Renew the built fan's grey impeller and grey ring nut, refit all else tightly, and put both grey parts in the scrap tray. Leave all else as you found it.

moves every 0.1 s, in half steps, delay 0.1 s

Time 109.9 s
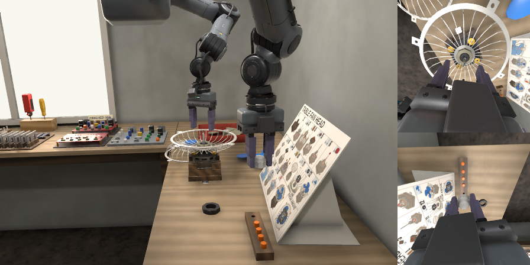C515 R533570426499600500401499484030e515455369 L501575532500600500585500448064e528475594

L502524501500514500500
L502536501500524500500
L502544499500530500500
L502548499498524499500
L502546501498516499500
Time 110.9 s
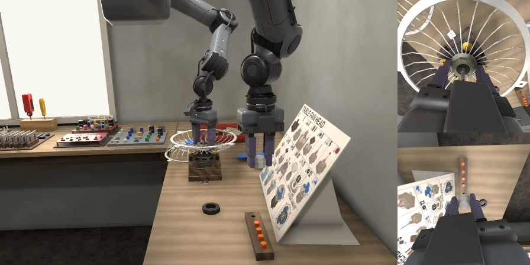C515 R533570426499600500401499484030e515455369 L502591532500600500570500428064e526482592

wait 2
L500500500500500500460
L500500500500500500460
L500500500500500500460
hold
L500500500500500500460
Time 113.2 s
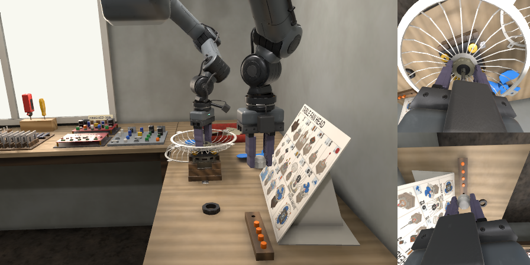C515 R533570425499600500401499484030e515455369 L501591532500600500530500595051e506500604

L501500502500382500500
L501500502500384500500e472520505
L501500502500382500500e491506502
L501500502500382500500e498500501
L501500502500382500500e498500499
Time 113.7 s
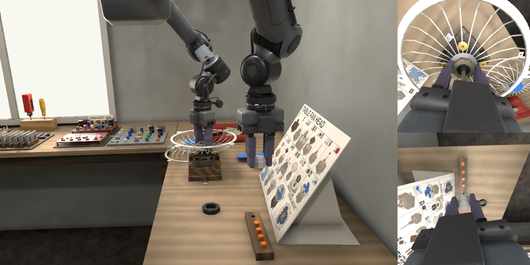C515 R533570425499600500401499484030e515455369 L502590532500600500428500569051e501504605

L501500502500382500500e502498501
L501500504500382500500e498502501
L499498504500382500500e500500500
L499498504500382500500e504496501
L499500504500382500500e502496499
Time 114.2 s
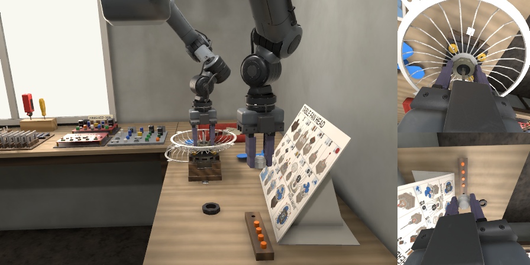C515 R533570425499600500401499484030e515455369 L502590532500600500406500465051e501504605

L499500504500382500500e506494500
L499500504500388500513
L499500504500410500500e485510502
L499500502500436500500
L499500502500466500500
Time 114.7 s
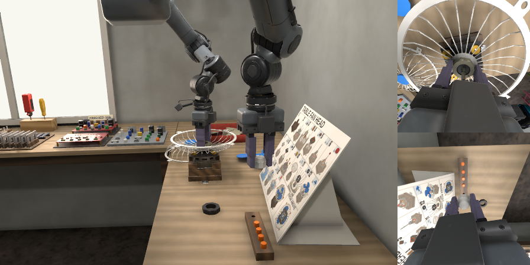C515 R533570425499600500401499484030e515455369 L502590532500600500476500403051e499506605

hold
L498500499
hold
hold
hold
L500500500500550500500
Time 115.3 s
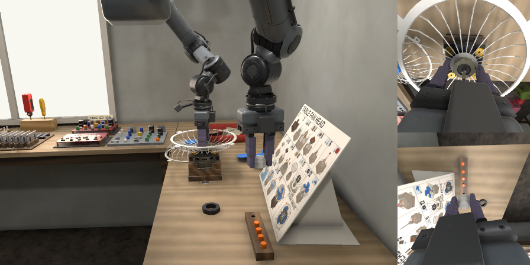C515 R533570426499600500401499484030e515455369 L502590532500600500485500401064e498506605

L500500500500598500500
L502498501500616500500e538472496
L500498500500618500500
L500500500500618500500
L498500499500618500500e536472489
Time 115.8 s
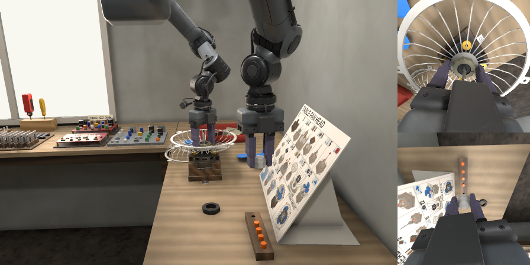C515 R533570426500600500401499484030e515455369 L502590532500600500412500452064e507500604

L500500500500618500500
L502500501500618500500
L500500500500618500500e536468482
L500500500500618500500
L502498499500616500500
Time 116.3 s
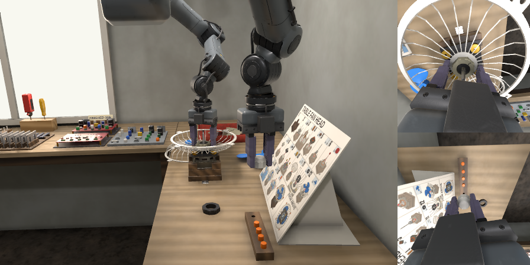C515 R533570426499600500401499484030e515455369 L502590532500600500419500558064e517491600

L500498500500616500500
L500500500500618500500e536464472
L500500500500618500500
L500500500500618500500
L498500499500618500500e520478480
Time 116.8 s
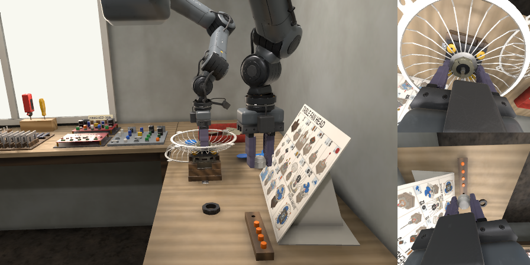C515 R533570426499600500401499484030e515455369 L502590532500600500516500599064e526482592

L500500500500618500500e509490490
L500500500500618500500e505492495
L500500500500618500500e502496499
L500500500500614500460e491510510
L500500500500594500460e482520520
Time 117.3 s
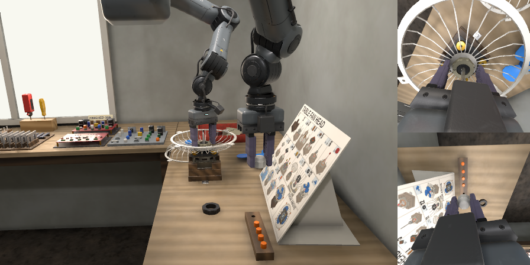C515 R533570426500600500401500484030e515455369 L502590532500600500596500529064e527481592

L499500502500570500460e485516517
L500500500500538500500
L501500498500514500500e497504503
L500500500500502500460
L500500500500500500490
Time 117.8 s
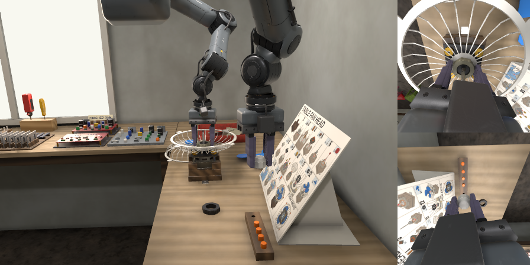C515 R533570426500600500401499484030e515455369 L502590532500600500599500485052e524483594

L500500500500500500490
L500500500500500500490
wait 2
L500500500500450500500
L500498500500400500500
L500498500500382500500
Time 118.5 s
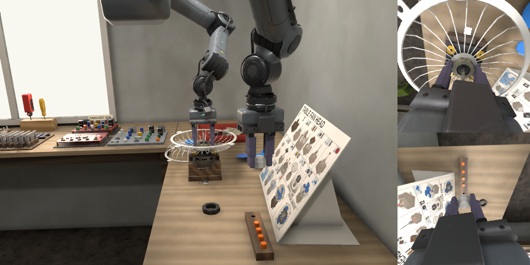C515 R533570426499600500401499484030e515455369 L502590532500600500598500522051e521487597

L500498500500382500500
L500498500500382500500
L502498501500382500500
L502498501500384500500
L502498501500384500500e470526511
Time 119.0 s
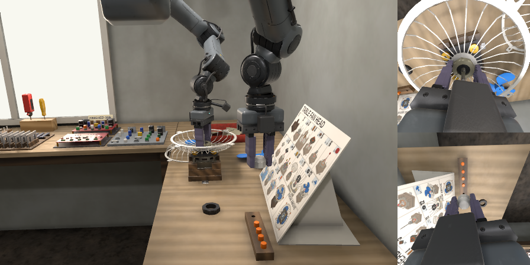C515 R533570425499600500401499484030e515455369 L501590532500600500524500597051e511496602

L502498501500382500500
L501498502500382500500
L501498502500382500500
L501500502500382500500e470522504
L501500502500382500500e491506502
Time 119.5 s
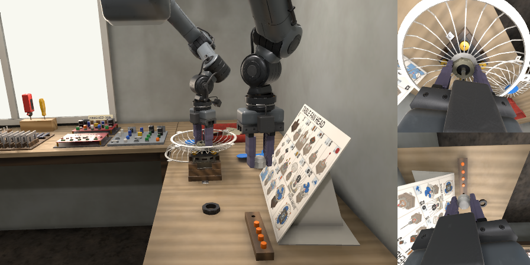C515 R533570425499600500401499484030e515455369 L501590532500600500423500564051e502503604

L501500502500382500500e498500501
L501500504500382500500e499500502
L501500504500382500500e506496502
L499500504500382500500e502498501
L499500504500382500500e500498500
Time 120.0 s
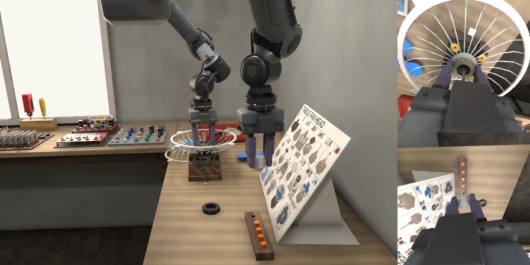C515 R533570425499600500401499484030e515455369 L502590532500600500409500459051e502503604

L499500504500382500500e499498502
L499500504500386500513e499500502
L499500504500404500500
L497500503500430500500
L498500501500462500500
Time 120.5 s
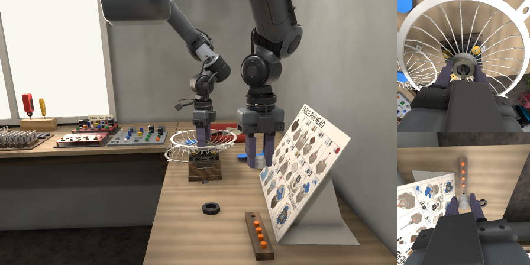C515 R533570425499600500401499484030e515455369 L502590532500600500480500402057e500504605

L500500500500488500500
hold
L498500499
hold
hold
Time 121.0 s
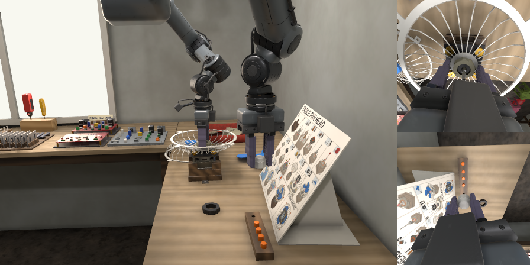C515 R533570426499600500401499484030e515455369 L502590532500600500485500401064e500505605

hold
L501500498500550500500e519486499
L500500500500598500500
L502498501500616500500
L500498500500618500500e535472493
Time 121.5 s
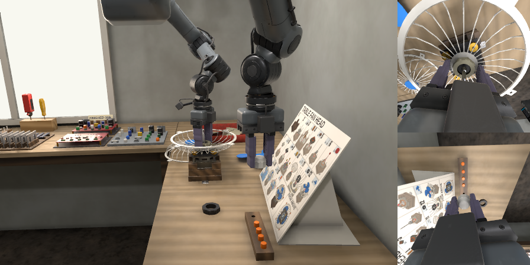C515 R533570426500600500401500484030e515455369 L502590532500600500433500426064e505501604

L500500500500618500500
L502500501500618500500
L500500500500618500500e537470487
L500500500500618500500
L502500501500618500500
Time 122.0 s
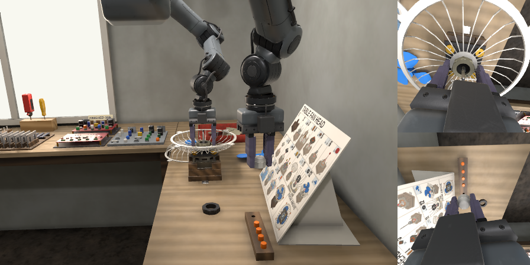C515 R533570426499600500401499484030e515455369 L502590532500600500404500528064e514493601

L500500500500618500500e537466479
L500500500500618500500
L501498498500616500500
L498498499500618500500
L500500500500618500500e533462467
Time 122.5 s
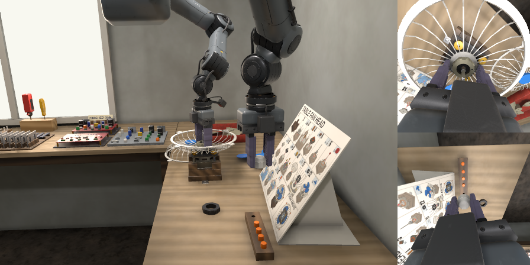C515 R533570426499600500401499484030e515455369 L502589532500600500483500599064e524484595

L500500500500618500500e528468472
L502500501500618500500e511486488
L500500500500616500500e501498498
R500500500 L500500500500618500500e497502503
L500500500500618500500e499500502
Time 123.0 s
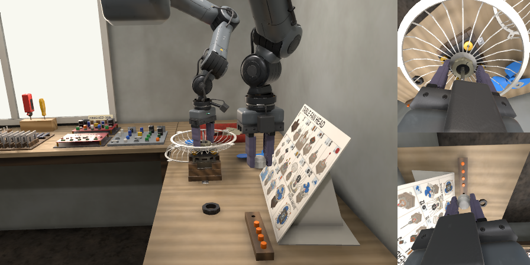C515 R533570426500600500401500484030e515455369 L502590532500600500581500558064e527480591

L500500500500618500500e503496497
L500500500500618500500e501498498
L500500500500618500500e499500502
L500500500500618500500e497504503
L500500500500612500460e500502500
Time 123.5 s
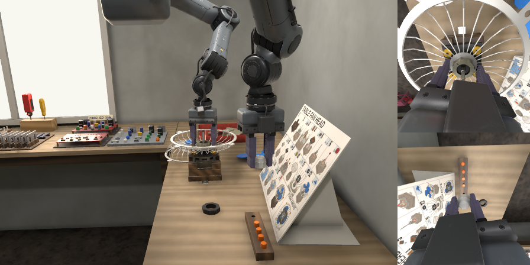C515 R533570426499600500401499484030e515455369 L502590532500600500588500453064e527480591

L500500500500582500460
L500500500500550500460
L500500500500524500500
hold
L500500500500500500460
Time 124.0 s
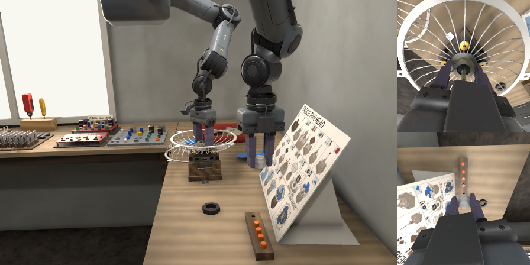C515 R533570425499600500401499484030e515455369 L502590532500600500559500419053e529478590

L499500502500500500490
L499500502500500500490
L500500500500500500490
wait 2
L498500499500450500500e477528525
L498500499500400500500e454554548
L500500500500382500500
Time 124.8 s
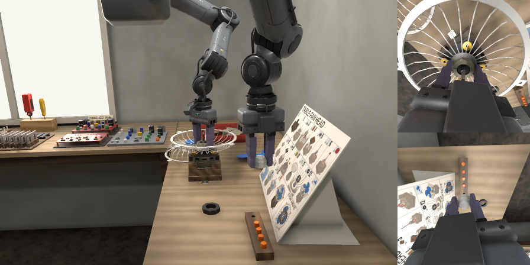C515 R533570426499600500401499484030e515455369 L502590532500600500584500446052e524484595

L500500500500382500500
L500500500500382500500
L500500500500382500500
L500500500500382500500
L500500500500382500500e474522514
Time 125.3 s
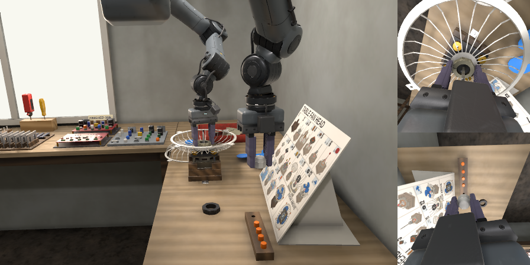C515 R533570425499600500401499484030e515455369 L502589532500600500585500552052e514494601

L500500500500382500500
L502500501500382500500
L502500501500382500500
L502500501500382500500
L501500502500382500500
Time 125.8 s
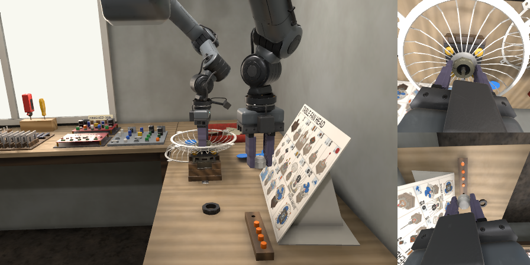C515 R533570425499600500401499484030e515455369 L501589532500600500491500600052e505501604

L501500502500382500500e482512504
L501500502500382500500e504496501
L501500502500382500500e504496499
L501500502500382500500e500500500
L501500502500382500500e506494500
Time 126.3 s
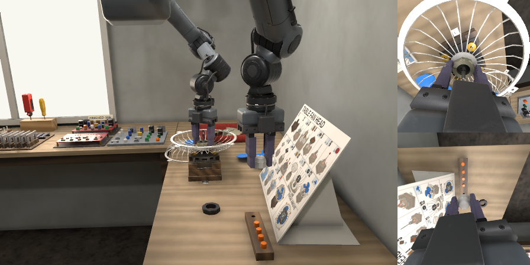C515 R533570425499600500401499484030e515455369 L502589532500600500406500535052e503502604

L501500502500382500500e502498501
L499500502500382500500e502498501
L499500504500382500500e502498501
L499500502500382500500e500500500
L499500502500382500500e502498501
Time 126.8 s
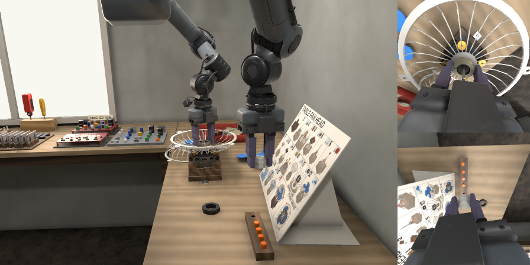C515 R533570425499600500401499484030e515455369 L502589532500600500428500431052e504502604

L499500502500388500512e498500499
L499500502500416500500
L499500502500450500500
L499500502500478500500
L500500500500494500500
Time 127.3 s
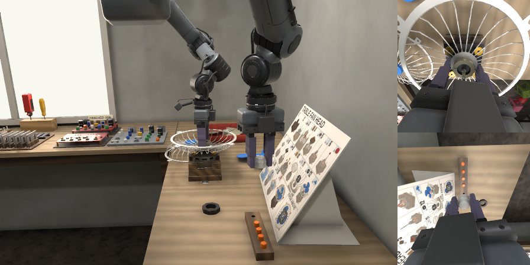C515 R533570426499600500401499484030e515455369 L502589532500600500485500401064e502503605

hold
hold
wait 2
L500498500500550500500
L500498500500600500500e530478496
L500500500500616500500
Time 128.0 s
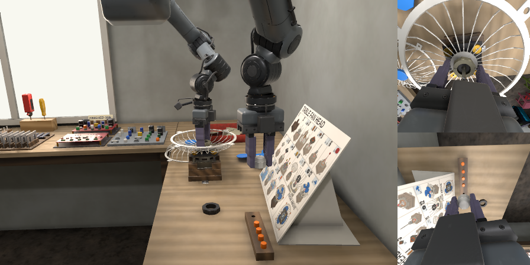C515 R533570425499600500401499484030e515455369 L502589532500600500451500413064e505501604

L500500500500616500500e536472491
L500500500500618500500
L502500501500618500500
L500500500500618500500e535468484
L500500500500618500500
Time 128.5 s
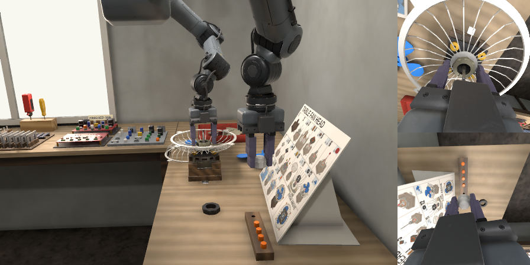C515 R533570426499600500401499484030e515455369 L502589532500600500400500506064e514493601

L500500500500618500500
L500500500500616500500e535466478
L501498498500618500500
L501498498500618500500
L500500500500616500500
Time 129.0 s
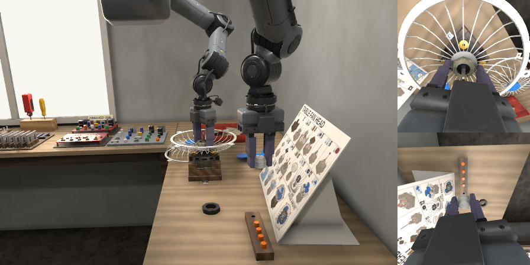C515 R533570425500600500401499484030e515455369 L502589532500600500462500592064e524484595

L499500502500618500500
L500500500500618500500e517480482
L500500500500618500500e503496497
L500500500500618500500e499500502
L500500500500616500500e502496499
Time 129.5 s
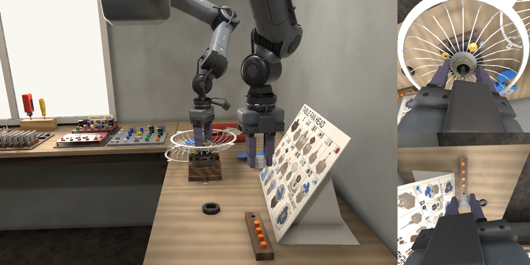C515 R533570426499600500401499484030e515455369 L502589532500600500566500575064e527480591

L500500500500618500500e501498498
L500500500500614500460e499500502
L500500500500594500460e488514513
L500500500500570500460e480524522
L500500500500540500500
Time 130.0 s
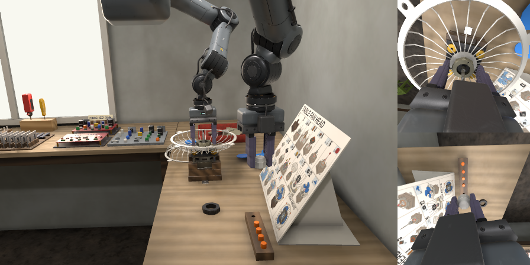C515 R533570425499600500401499484030e515455369 L502589532500600500600500491064e525482593

Le495506505
L500500500500502500460
L500500500500500500490
L500500500500500500490
L500500500500500500490
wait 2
L500500500500452500500
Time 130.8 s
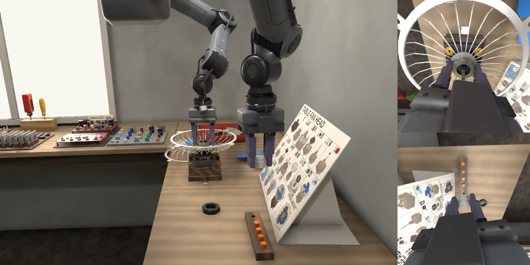C515 R533570426499600500401499484030e515455369 L502589532500600500599500485052e525483594

L500500500500404500500
L500500500500386500500
L500500500500386500500
L500500500500386500500
L502500501500386500500
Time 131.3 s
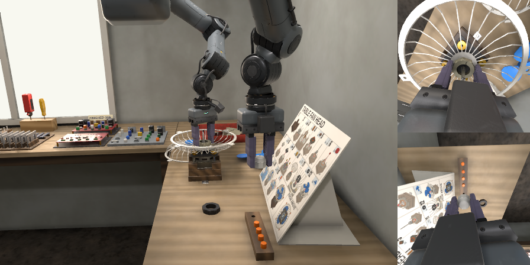C515 R533570425499600500401499484030e515455369 L501589532500600500573500568052e516491601

L502500501500386500500
L502500501500386500500
L502500501500386500500e473524509
L502500501500386500500
L501500502500386500500
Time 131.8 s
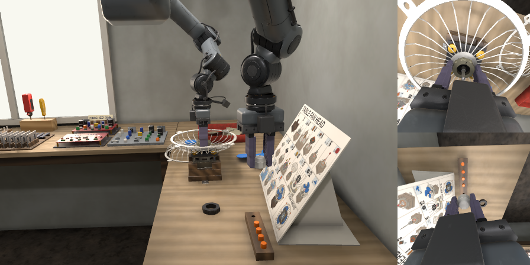C515 R533570425499600500401499484030e515455369 L501589532500600500475500597052e507499604

L501500502500386500500e487510503
L501500502500386500500e498500501
L501500502500386500500e502498501
L501500502500386500500e502498501
L501500504500386500500e500498500
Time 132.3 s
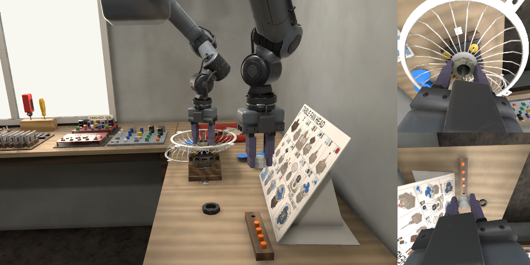C515 R533570425499600500401499484030e515455369 L502589532500600500403500523052e505501604

L501500504500384500500e504496501
L499500504500386500500e500500500
L499500502500386500500e502498499
L499498502500394500500e498502499
L499498502500434500500
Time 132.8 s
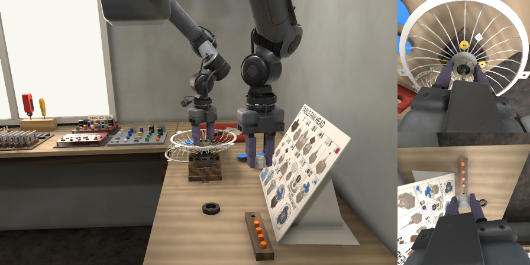C515 R533570425499600500401499484030e515455369 L502588532501600500434500425052e505501604

L498498501e509492498
L498496501e520484495
L499496502e518486494
L498496501501500502500
hold
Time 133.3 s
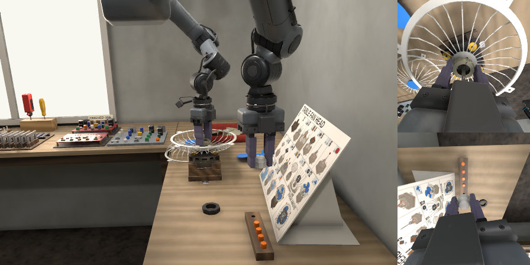C515 R533570425499600500401499484030e515455369 L502588532501600500450500414052e508498604

L499500502
hold
hold
L499488502500514500500
L499474502500530500500e528472495
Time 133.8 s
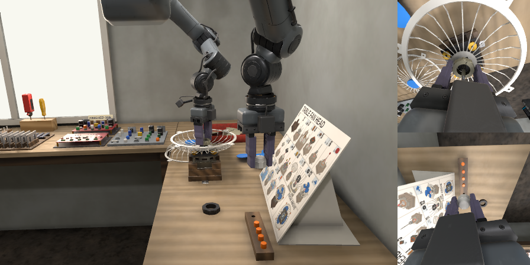C515 R533570425499600500401499484030e515455369 L502586532500600500446500416052e509498603

L500460500500554500500e563436481
L502450499500576500500e568428478
L501448504500588500500e546442489
L498452516499586502500e518462509
L503472544500568500500e490470545
